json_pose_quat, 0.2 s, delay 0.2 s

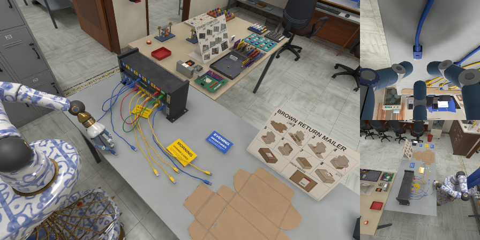R 367 -1 51, 12 -63 -76, 92 -22 32, 22, tips 0 -19 147, 16 10 147, -16 9 146. Base. Camera 166 -582 944, 52 38 -77, 67 -74 8
{"arm": {"position": [0.367, -0.001, 0.051], "rotation": [0.312, 0.768, 0.540, -0.143], "gripper": 0.022, "thumb": [0.000, -0.019, 0.147], "index": [0.016, 0.010, 0.147], "middle": [-0.016, 0.009, 0.146]}, "base": [0.000, 0.000, 0.000]}

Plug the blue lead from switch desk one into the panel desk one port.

{"arm": {"position": [0.368, -0.005, 0.048], "rotation": [0.310, 0.769, 0.541, -0.143], "thumb": [0.000, -0.019, 0.146], "index": [0.016, 0.009, 0.147]}}
